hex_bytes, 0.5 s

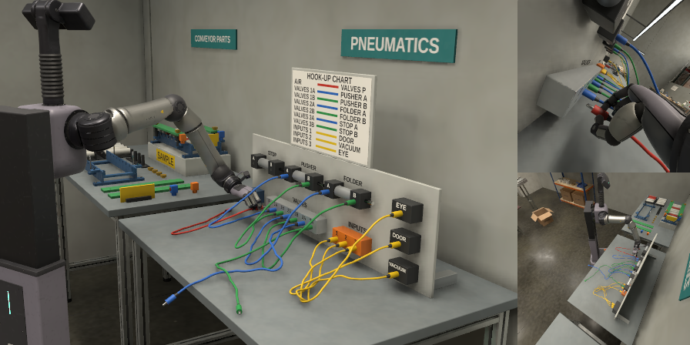R 5 584 1937, 52 83 -18, 36 -41 -84, 3, tips 14 27 91, 15 47 92, 5 38 52, -8 36 46. Base. Camera 1488, 0 23 97, 100 -1 0

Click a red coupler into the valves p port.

80A7FD8048027F37EAFEA800800800800800800800800800800800800800800800
